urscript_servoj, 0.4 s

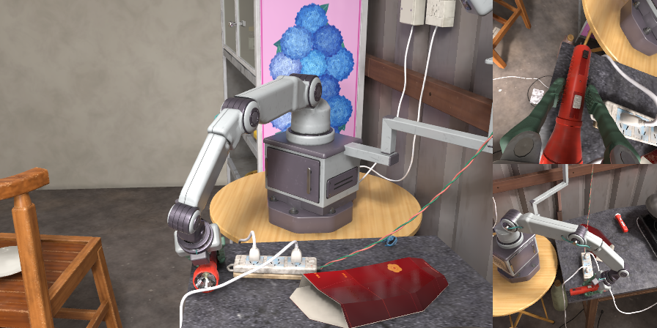R joints -15 83 48 -13 90 -29, 410 56 24, -56 -38 -73, -70 70 17, 33. Camera 1075 845 603, -66 -67 -34, -70 71 -2
servoj([-0.2564, 1.4493, 0.8316, -0.2297, 1.5765, -0.5076])
rq_move(172)

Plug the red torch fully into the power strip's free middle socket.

servoj([-0.2579, 1.3169, 0.9612, -0.2282, 1.5588, -0.3578])
rq_move(252)
